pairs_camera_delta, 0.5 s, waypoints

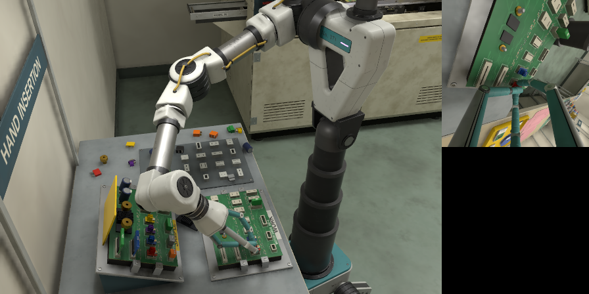R 78 257 1043, 62 56 55, 77 -56 -31, 11, tips 0 13 190, 10 5 200, -10 6 201. Base. Camera 892, -1 -79 -61

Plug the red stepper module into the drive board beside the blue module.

position x=+0 y=+4 z=+4 rotation rx=+0.2 ry=-0.2 rz=+0.1 grip=+6 thumb thumb_x=+0 thumb_y=-2 thumb_z=+2 index index_x=+5 index_y=+3 index_z=+0 middle middle_x=-5 middle_y=+3 middle_z=+0 | base forward=+0 left=+0 turn_left=+0.0
